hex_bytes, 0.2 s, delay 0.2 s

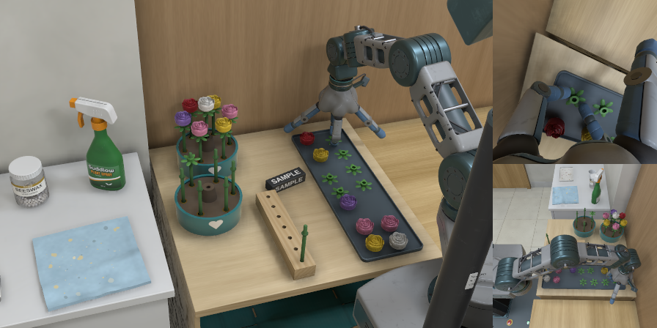R 253 1037 1397, 0 100 0, -8 0 -100, 27, tips 0 -23 157, 124 0 139, 0 23 157, -124 0 138. Base. Camera 1059, 1 63 78, 100 -2 0

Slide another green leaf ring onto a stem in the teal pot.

800800800800800800EAD8008287E77BF80083A8007AD7DA83A80082D800800800
